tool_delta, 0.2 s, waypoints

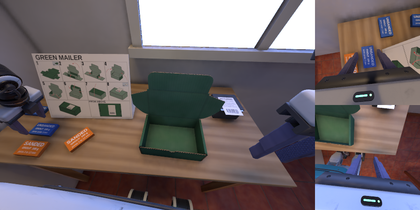R 262 256 84, 0 100 0, 99 0 -14, 49. L -535 384 251, -45 89 4, 10 0 100, 74. Base. Head 8 47. Camera 1245, 0 73 68, 100 0 0

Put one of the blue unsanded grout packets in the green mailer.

R500500500 L500500499500500500500 B500500500
